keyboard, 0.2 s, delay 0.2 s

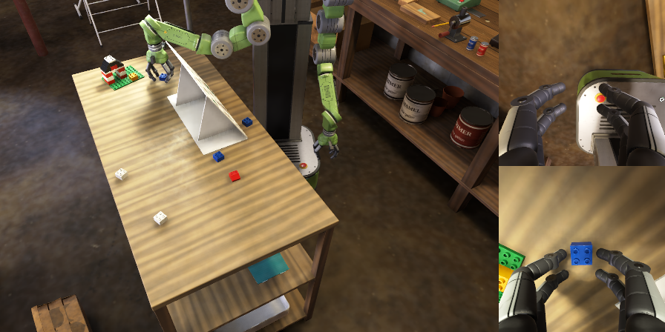R -428 1044 1553, 0 100 0, 97 0 -25, 44, tips 19 -30 146, 18 30 147, -18 30 146, -18 -30 146. L 362 1422 1404, 0 100 0, -100 0 -5, 49, tips 18 33 146, 18 -33 146, -18 -33 146, -18 33 146. Base. Camera 1865, -1 73 68, 100 2 0

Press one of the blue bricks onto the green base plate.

R> x21 thumb 0 9 0 index 0 -9 0 middle 0 -9 0 ring 0 9 0
